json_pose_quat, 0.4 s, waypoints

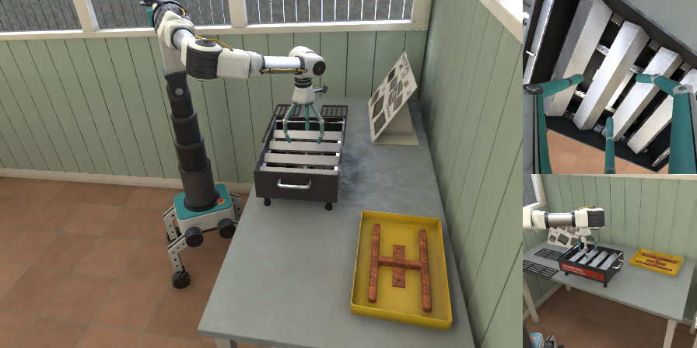R 402 -501 169, 1 0 -100, -49 -87 0, 109, tips 0 -62 199, 53 30 199, -53 30 200. Base. Camera -67 -1710 908, 19 80 -57, 95 -29 -9
{"arm": {"position": [0.402, -0.501, 0.169], "rotation": [0.001, -0.968, 0.253, -0.003], "gripper": 0.109, "thumb": [0.000, -0.062, 0.199], "index": [0.053, 0.030, 0.199], "middle": [-0.053, 0.030, 0.200]}, "base": [0.000, 0.000, 0.000]}

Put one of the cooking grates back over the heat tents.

{"arm": {"position": [0.465, -0.425, 0.218], "rotation": [0.002, -0.920, 0.392, -0.004], "gripper": 0.161, "thumb": [0.000, -0.089, 0.199], "index": [0.077, 0.044, 0.199], "middle": [-0.077, 0.044, 0.199]}, "base": [0.000, 0.001, 0.000]}
